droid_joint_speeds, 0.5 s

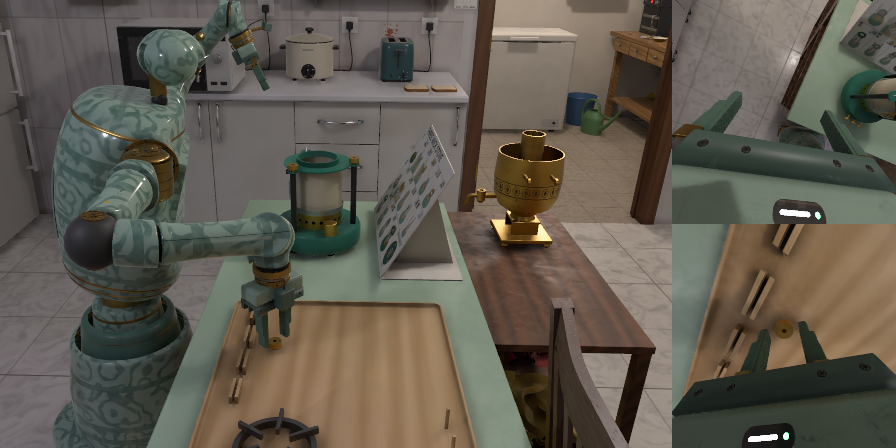R joints 103 106 -94 119 -124 101 39, 350 -513 35, 0 0 -100, 84 54 0, 40. L joints 162 74 -94 121 162 -136 100, 415 342 346, 42 0 -91, -1 -100 0, 110. Torso joints 178. Base. Camera 272 -1500 705, 18 90 -41, 98 -19 1

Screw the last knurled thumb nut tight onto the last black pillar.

[-0.02, -0.01, -0.07, -0.01, 0.01, -0.11, 0.06, 0.64, 0.00, 0.00, 0.00, 0.00, 0.00, 0.00, 0.00, 0.00, 0.000, 0.000, 0.000, 0.000]
